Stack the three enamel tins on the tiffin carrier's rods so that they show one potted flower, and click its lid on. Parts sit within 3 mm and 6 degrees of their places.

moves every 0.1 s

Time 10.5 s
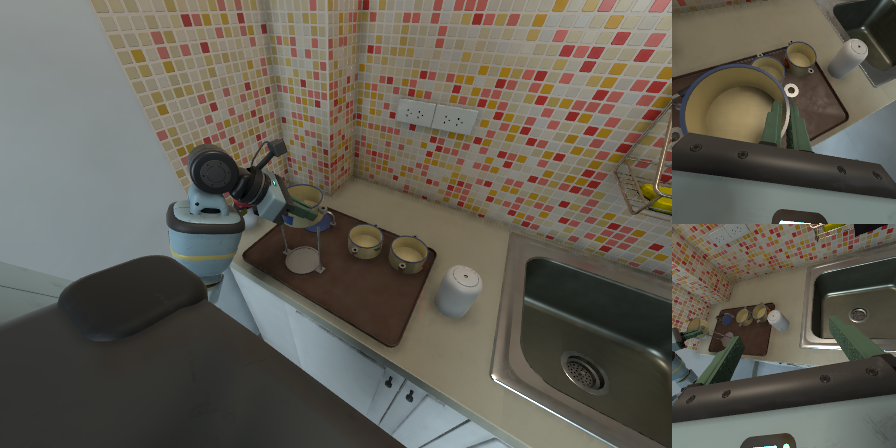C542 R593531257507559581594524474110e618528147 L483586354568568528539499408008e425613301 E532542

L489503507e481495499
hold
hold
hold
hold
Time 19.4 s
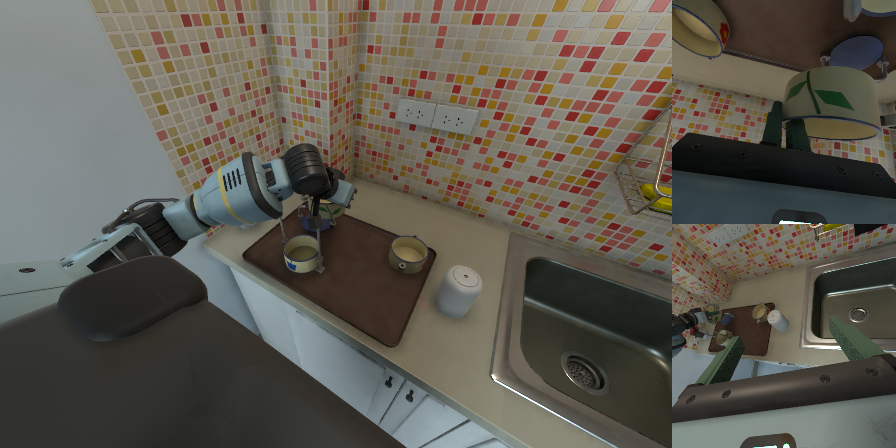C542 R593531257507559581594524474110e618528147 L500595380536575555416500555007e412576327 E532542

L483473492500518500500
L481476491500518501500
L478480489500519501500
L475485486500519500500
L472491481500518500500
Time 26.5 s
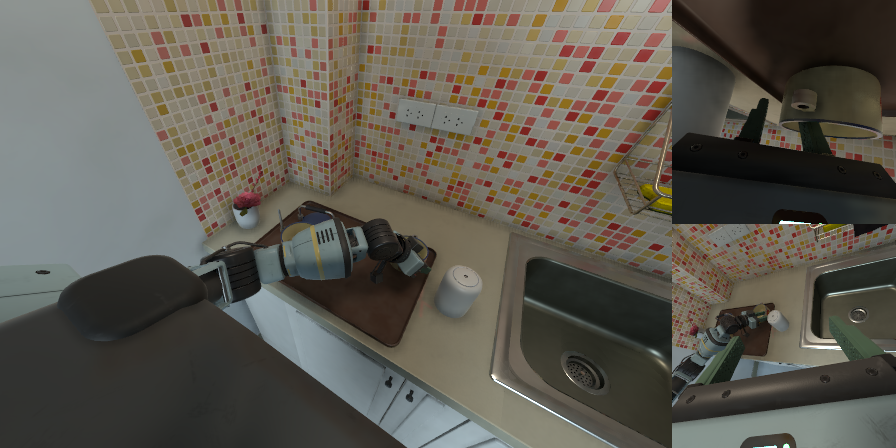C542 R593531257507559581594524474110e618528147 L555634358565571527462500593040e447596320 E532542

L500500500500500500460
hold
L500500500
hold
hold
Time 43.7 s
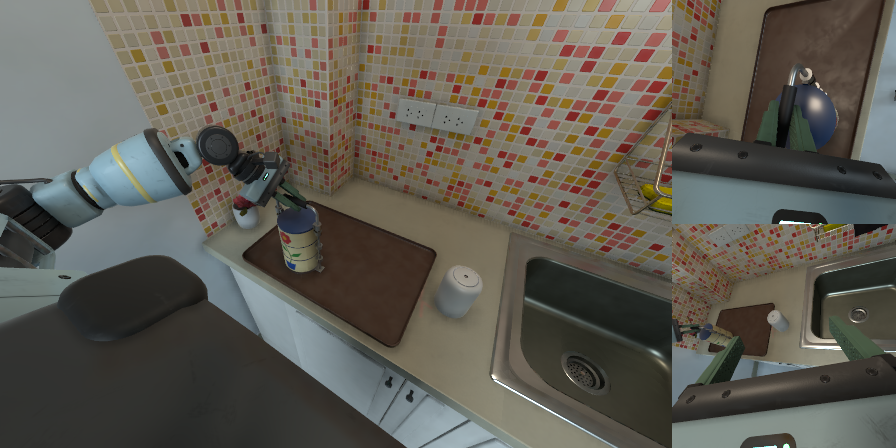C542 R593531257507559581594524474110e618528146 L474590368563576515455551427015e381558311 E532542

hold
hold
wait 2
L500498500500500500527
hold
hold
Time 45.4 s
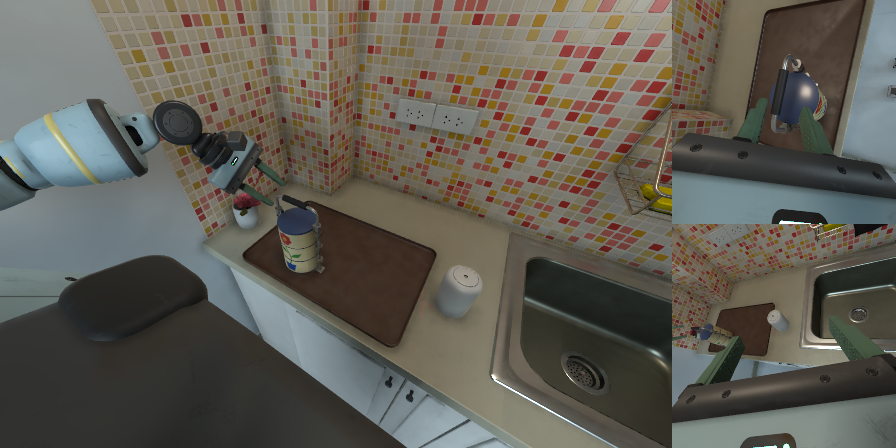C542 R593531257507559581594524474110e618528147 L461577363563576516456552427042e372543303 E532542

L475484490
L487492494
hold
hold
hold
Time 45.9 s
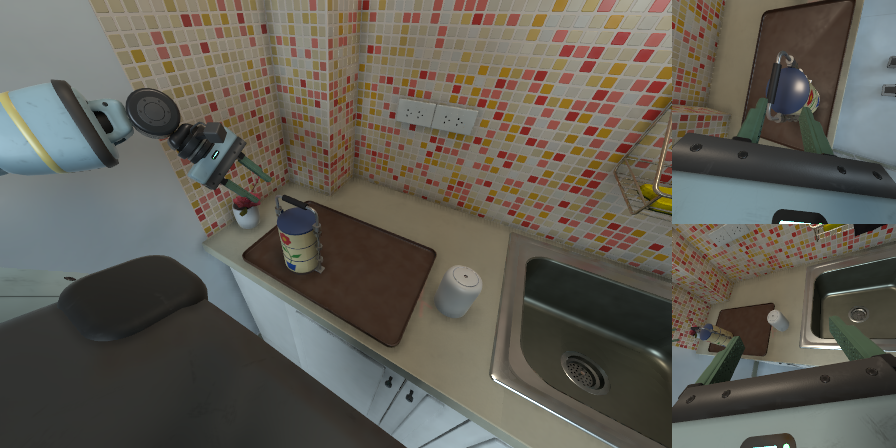C542 R593531257507559581594524474110e618528147 L456574361563576515456551426042e369533296 E532542

hold
hold
hold
hold
hold
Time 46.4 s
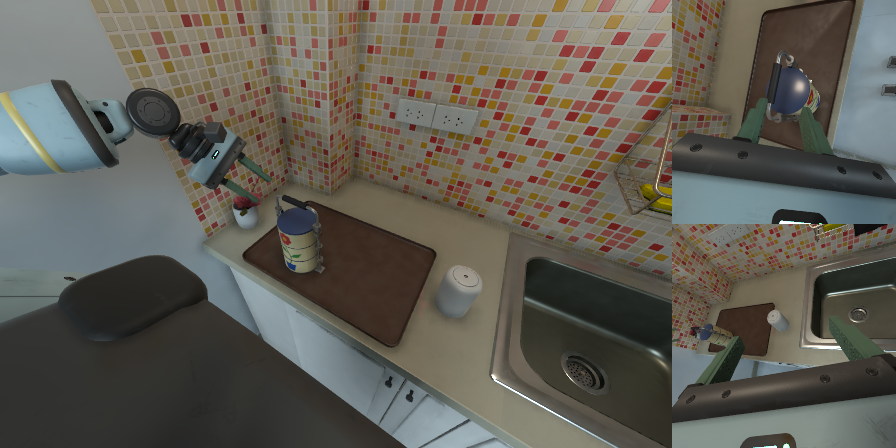C542 R593531257507559581594524474110e618528147 L456574361563576515456551426042e369533296 E532542

hold
hold
hold
hold
hold
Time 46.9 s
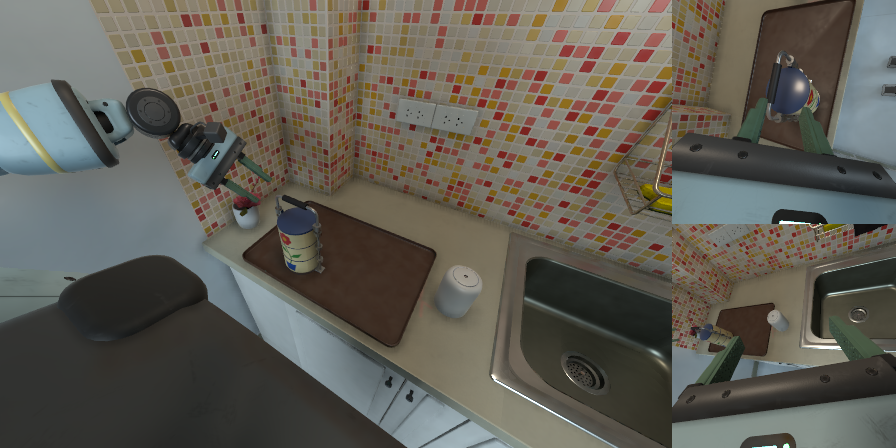C542 R593531257507559581594524474110e618528147 L456574361563576515456551426042e369533296 E532542

done
